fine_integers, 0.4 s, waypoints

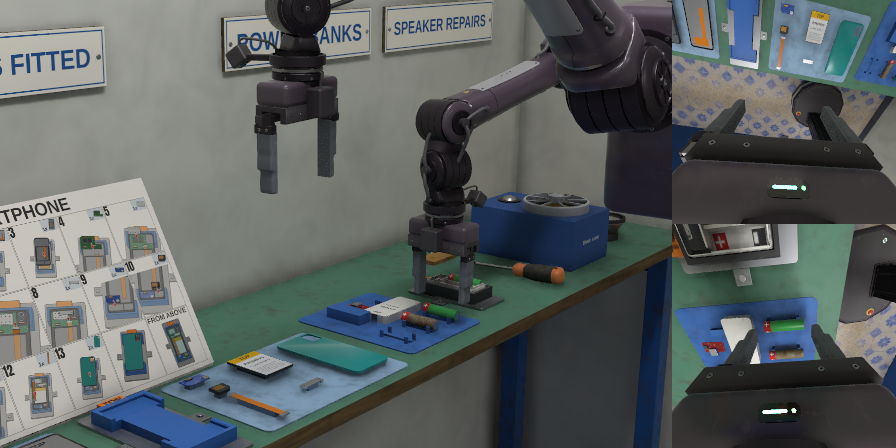R 458 -68 50, 0 0 -100, -100 9 0, 78. L 425 381 327, 0 0 -100, 0 -100 0, 110. Base. Camera -376 1479 614, 54 -80 -25, -83 -56 1
45850,-6771,4993,-21155,23218,22,7774,42514,38145,32724,31399,-7,-34,11000,0,0,0

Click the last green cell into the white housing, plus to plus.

45873,-6712,3032,-21153,23211,19,7774,42515,38143,32718,31409,-8,-17,11000,-9,-14,1
